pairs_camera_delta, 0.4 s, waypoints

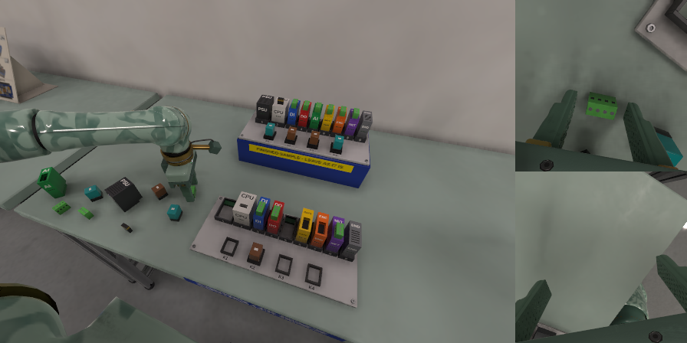R 572 94 227, 0 69 73, 40 67 -63, 110. L -183 49 581, 0 69 73, 6 72 -69, 50. Base. Head 22 47. Camera 481, 0 -69 -73

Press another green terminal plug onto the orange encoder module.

R: position x=+0 y=+0 z=+0 | L: position x=+0 y=+0 z=+0 rotation rx=-0.2 ry=-0.2 rz=+0.3 grip=-40 | base forward=+0 left=+0 turn_left=+0.0 | head pan=-0.6 tilt=+0.2
